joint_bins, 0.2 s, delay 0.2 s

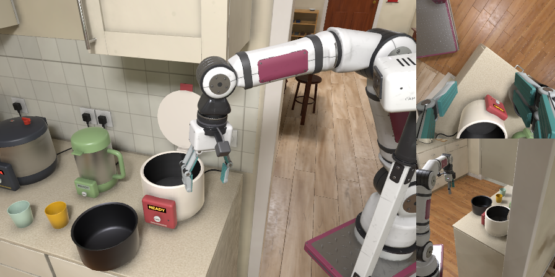R joints -64 19 9 82 -3 75 81, 354 504 400, 2 8 -100, 15 99 9, 79. Torso joints 523. Camera -159 760 849, 77 -39 -51, -46 -89 0

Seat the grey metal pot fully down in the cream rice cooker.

133 146 125 119 127 116 124 141 128
